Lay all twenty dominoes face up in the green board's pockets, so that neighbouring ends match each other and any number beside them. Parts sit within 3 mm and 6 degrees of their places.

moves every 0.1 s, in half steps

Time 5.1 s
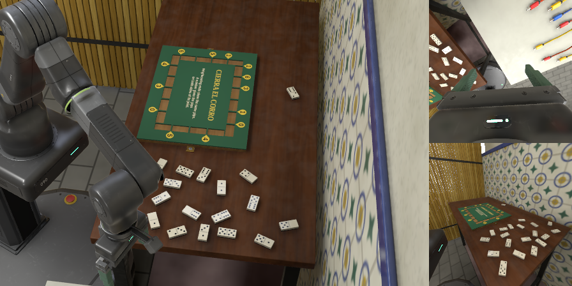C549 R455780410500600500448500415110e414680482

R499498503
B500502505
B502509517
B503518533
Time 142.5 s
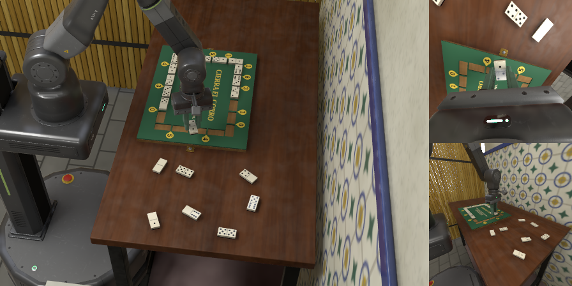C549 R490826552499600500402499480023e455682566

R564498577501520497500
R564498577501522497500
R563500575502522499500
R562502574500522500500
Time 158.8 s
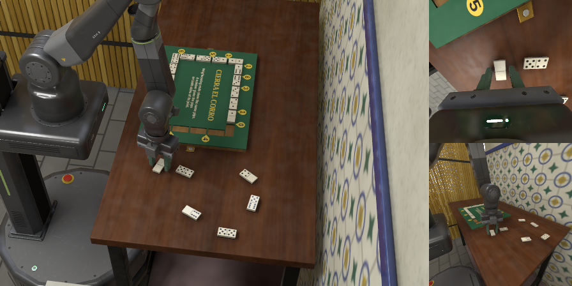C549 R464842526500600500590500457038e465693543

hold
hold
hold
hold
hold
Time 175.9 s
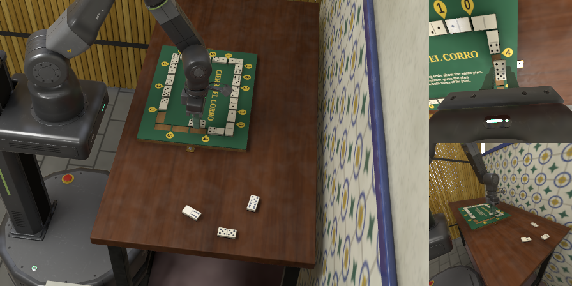C549 R492831558500600500485500401023e459686570

R502530517
R499524507
R499516503
R500508500
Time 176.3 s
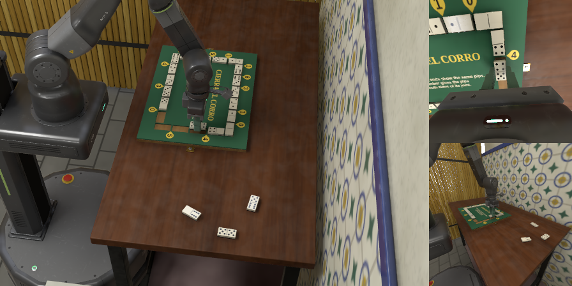C549 R492836560500600500486500401023e463690572

R499504498
hold
R497498499
hold
hold
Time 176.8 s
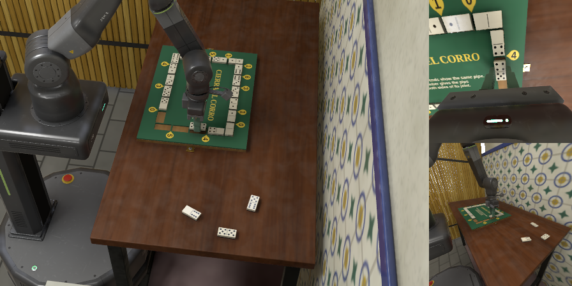C549 R492836560500600500486500401023e464690572

R500504500
R500508500
R500510500
R497510499
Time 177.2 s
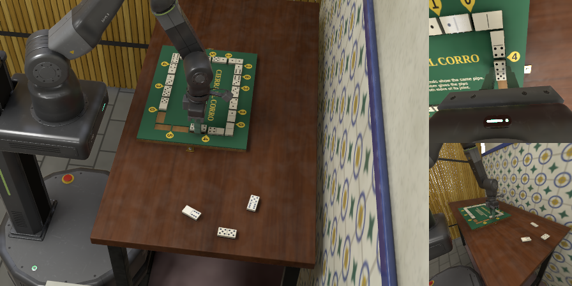C549 R492838560500600500486500401023e465691572

R497508499
R497506499
hold
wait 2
R498500501500498500515
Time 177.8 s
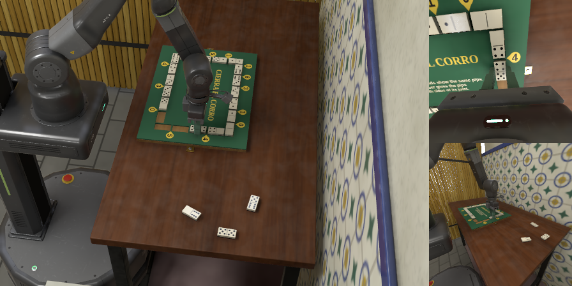C549 R492839560500600500486500401023e466693572

hold
R498500501500500500500
hold
hold
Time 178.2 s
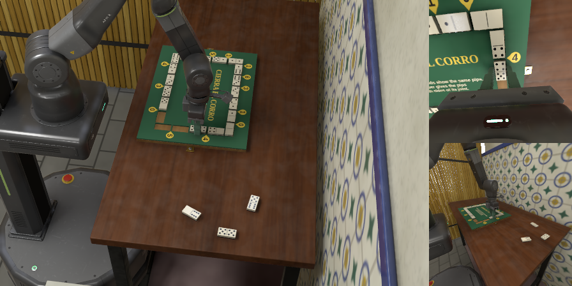C549 R492840560500600500487500401038e466693573

R499498498
R499496498
R497484499
R498468496
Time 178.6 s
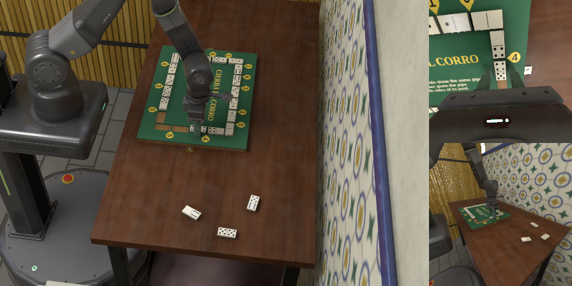C549 R492838560500600500487500401038e465692572

R502454481
R508448462
R514456435500502500500
R518468412
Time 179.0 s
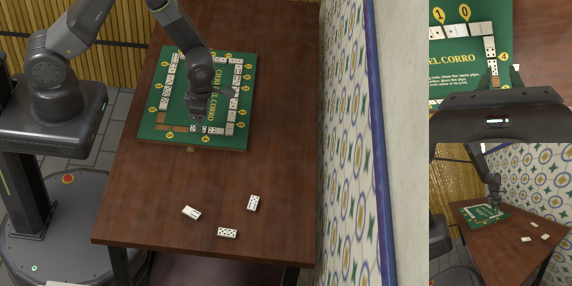C549 R494828552500600500486500401038e459685566

R520482402500502500500
R520490402
R521496401
R520498400500502500500
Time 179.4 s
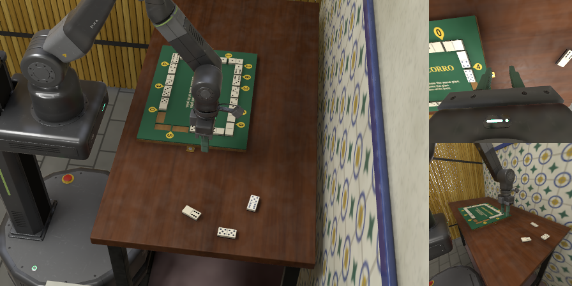C549 R499826530500600500485500401038e459686551

R519498401
R520498402497502499500
R521500401497502499500
R521500401
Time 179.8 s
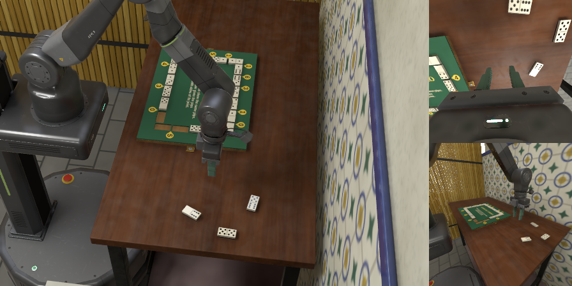C549 R503826508500600500484500401038e461690538

R520500402500502500500
R520498402
R521504404497502499500
R520512407497502499500
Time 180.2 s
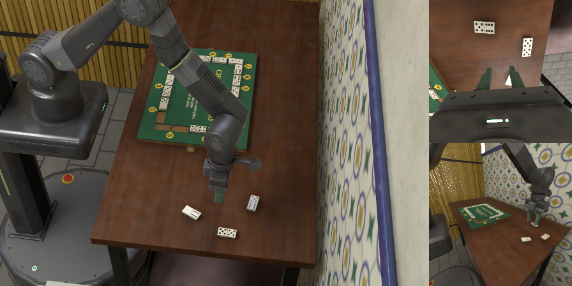C549 R508826486500600500482500402038e463697526

R518522417500502500500
R515532429500502500500
R511542452
R506546472
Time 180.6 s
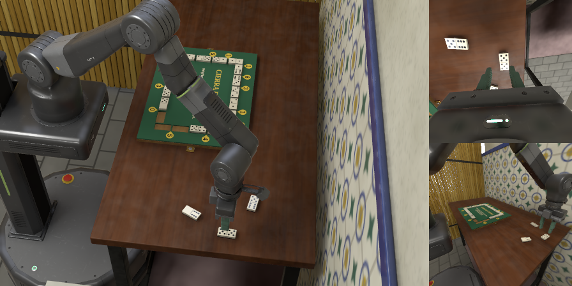C549 R511834470499600501481501402038e467707515

R501542488
R498534496
R498524501
R499514503
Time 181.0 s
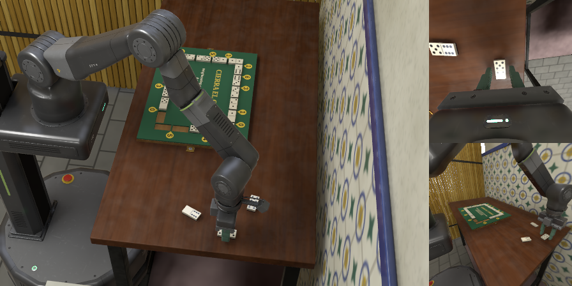C549 R512842468500600500481500402038e470713513

hold
hold
hold
hold
R498498501500502500477
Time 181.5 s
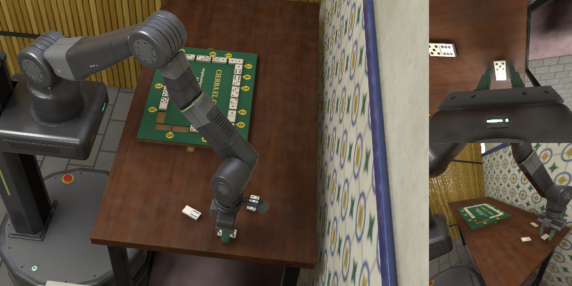C549 R512842468500600500481500402038e470714513

hold
hold
R499498503
hold
hold
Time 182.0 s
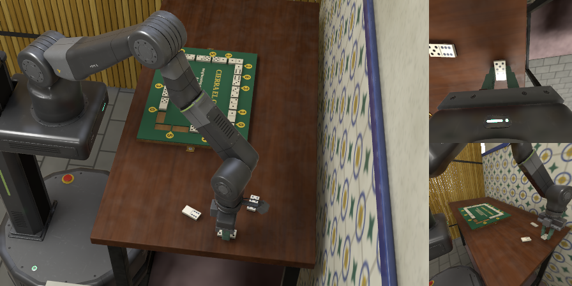C549 R512842468500600500480500402023e470714513

R498496501
R498484501
R497468504
R494450514
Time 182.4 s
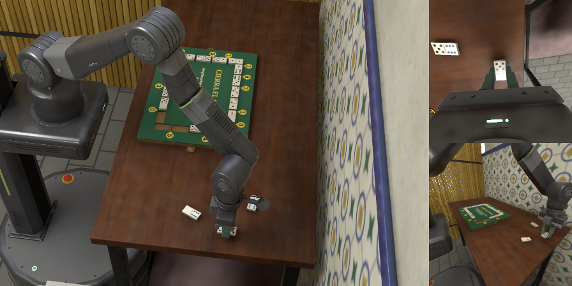C549 R511838469500600500480500402023e469711513

R489438531500498500500
R480442557
R470454585
R465470599500498500500
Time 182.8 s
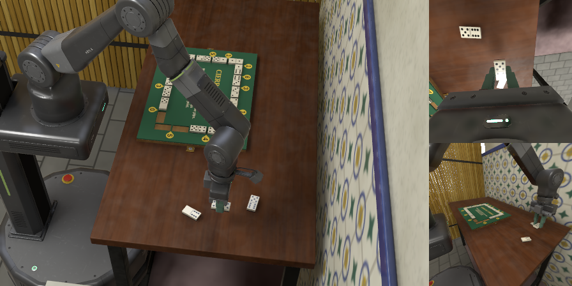C549 R507827483500600500482500402023e463699522

R463484602
R461492603
R461496603500498500500
R461498603
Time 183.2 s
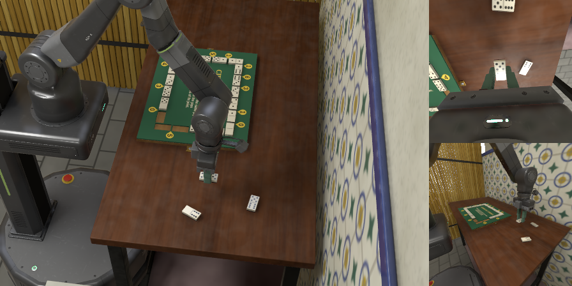C549 R499826506500600500483500401023e460690535

R461498603
R462498601500498500500
R462500601
R463500602503498501500
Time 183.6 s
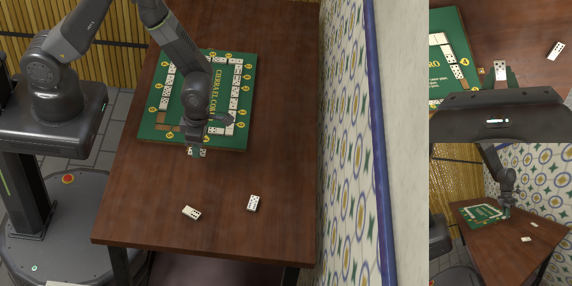C549 R490826528500600499484499401023e457684549

R463498602503498501500
R462500598
R464504592500498500500
R468510582
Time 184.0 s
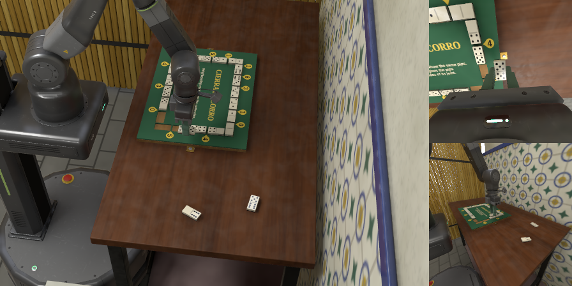C549 R483826549500600499485499401023e454681563

R471514571502498499500
R477522557
R483528542
R489530526
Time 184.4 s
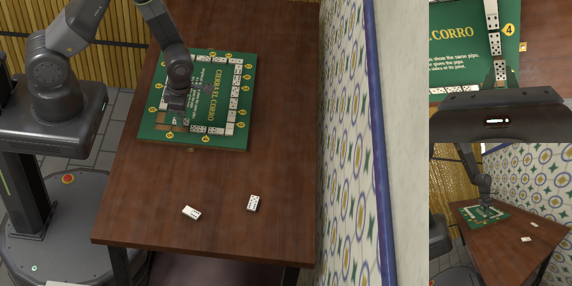C549 R479832561500600500486500401023e456684572

R495528512
R497520504
R498512501
hold
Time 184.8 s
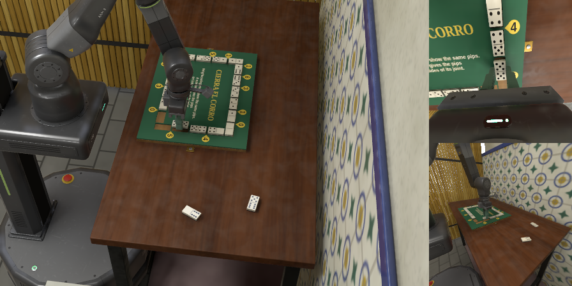C549 R478836562500600500486500401023e460687575

hold
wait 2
R498504501
R498510501500498500500
R498512501
